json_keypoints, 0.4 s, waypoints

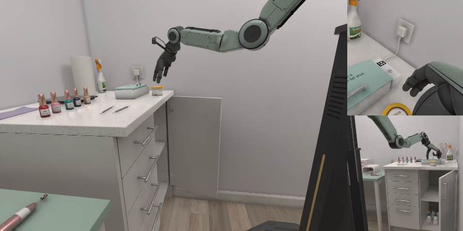R 398 681 476, -10 30 -95, 94 35 1, 94, tips 19 -1 148, 31 112 150, 8 113 150, -14 48 80. Camera -554 433 527, 95 16 -26, 16 -99 -3
{"arm": {"points": [410.6, 644.8, 589.8, 345.0, 660.7, 475.3, 451.9, 700.6, 476.4], "thumb": [19.2, -0.6, 148.4], "index": [30.5, 112.4, 149.9], "middle": [7.9, 112.7, 149.8], "ring": [-13.7, 48.4, 79.9]}}

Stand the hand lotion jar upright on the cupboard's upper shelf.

{"arm": {"points": [418.1, 610.4, 571.5, 344.8, 659.1, 472.0, 453.6, 692.1, 473.1], "thumb": [19.3, -0.4, 148.4], "index": [30.4, 112.6, 150.0], "middle": [7.8, 112.1, 149.5], "ring": [-13.7, 48.4, 79.6]}}
